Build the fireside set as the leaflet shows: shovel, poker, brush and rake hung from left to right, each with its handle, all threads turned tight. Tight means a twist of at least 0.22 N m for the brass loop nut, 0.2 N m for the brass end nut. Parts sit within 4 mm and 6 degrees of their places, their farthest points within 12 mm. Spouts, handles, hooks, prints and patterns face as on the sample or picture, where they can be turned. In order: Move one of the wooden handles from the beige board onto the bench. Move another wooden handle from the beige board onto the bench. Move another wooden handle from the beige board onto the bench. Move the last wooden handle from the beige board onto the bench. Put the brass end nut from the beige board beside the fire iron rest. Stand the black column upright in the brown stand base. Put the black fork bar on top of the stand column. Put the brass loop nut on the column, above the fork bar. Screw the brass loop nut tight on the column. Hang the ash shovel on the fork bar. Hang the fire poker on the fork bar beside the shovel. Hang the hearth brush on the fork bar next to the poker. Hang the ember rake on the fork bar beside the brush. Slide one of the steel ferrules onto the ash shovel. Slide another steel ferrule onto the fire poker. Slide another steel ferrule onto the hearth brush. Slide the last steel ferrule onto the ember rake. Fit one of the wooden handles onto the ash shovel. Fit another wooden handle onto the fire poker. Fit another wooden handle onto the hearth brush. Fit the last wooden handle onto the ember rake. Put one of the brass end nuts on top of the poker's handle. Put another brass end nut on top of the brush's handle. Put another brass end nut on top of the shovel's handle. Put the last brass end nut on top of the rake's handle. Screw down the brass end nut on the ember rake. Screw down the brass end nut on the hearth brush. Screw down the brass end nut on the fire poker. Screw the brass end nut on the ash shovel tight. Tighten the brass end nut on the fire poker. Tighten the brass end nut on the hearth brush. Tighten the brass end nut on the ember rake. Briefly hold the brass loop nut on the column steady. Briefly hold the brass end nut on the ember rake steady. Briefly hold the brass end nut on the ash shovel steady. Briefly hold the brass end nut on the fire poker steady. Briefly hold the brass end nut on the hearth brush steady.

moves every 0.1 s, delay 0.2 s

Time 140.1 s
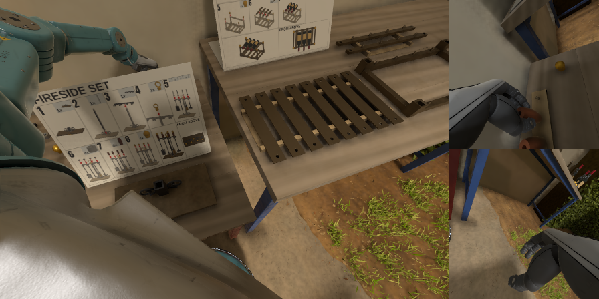C559 R585674173500600500554500584050t515514625i521580625m504579625e554562128 L425630409488599490453486413021t515471624i521436625m504434625e412548331 E533559

L500469500500501500500
L500466500t501483495m500506498
L500465500i500512497
L500470500
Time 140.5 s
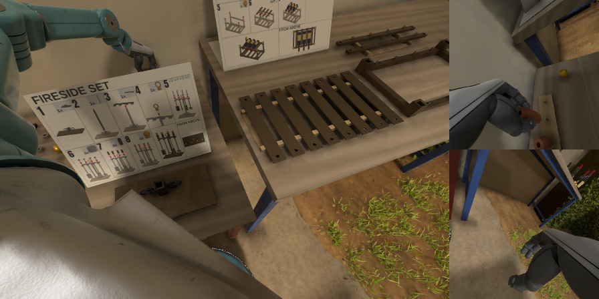C559 R585674173500600500554500584050t515514625i521580625m504579625e554562128 L426617409488599490452486414020t515471624i521436625m504434625e408541329 E533559

L500479500
L500489500
hold
hold
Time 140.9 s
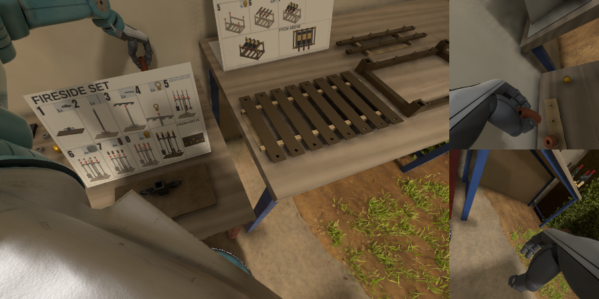C559 R585674173500600500554500584050t515514625i521580625m504579625e554562128 L425606409488599490452486414020t515471624i522436626m504434625e404537327 E533559

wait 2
L501500500e499506499
Le498510499
Le497510497
Le498510498
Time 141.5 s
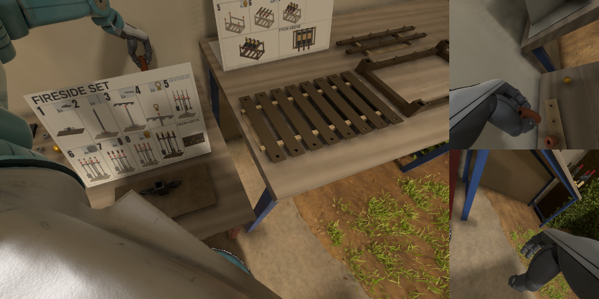C559 R585674173500600500554500584050t515514625i521580625m504579625e554562128 L426606409488599490452486414020t515471624i522436626m504434625e404538326 E533559

hold
Le499509499
Lt503483495i498512496m500507498e499512498
hold
